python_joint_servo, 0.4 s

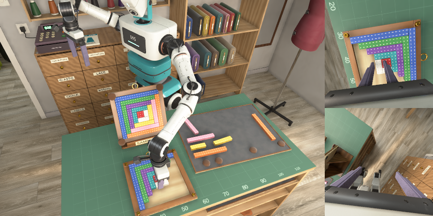R joints 126 30 -99 94 -59 97 -116, 424 -117 344, 0 0 -100, 0 -100 0, 128. L joints 72 59 -78 46 -94 81 142, 505 581 38, 0 0 -100, -43 -90 0, 33. Torso joints 392. Base. Camera 835 945 939, -51 -53 -68, -72 70 0
right.servo_j([2.191, 0.515, -1.727, 1.645, -1.025, 1.687, -2.020])
right.gripper.move(0.128)
left.servo_j([1.258, 1.023, -1.369, 0.809, -1.642, 1.412, 2.471])
left.gripper.move(0.033)
torso.move(0.392)
base.move(0.000, 0.000, 0.000)

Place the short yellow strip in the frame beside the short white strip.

right.servo_j([2.191, 0.516, -1.727, 1.646, -1.025, 1.687, -2.019])
left.servo_j([1.272, 1.044, -1.366, 0.840, -1.643, 1.430, 2.482])
left.gripper.move(0.035)
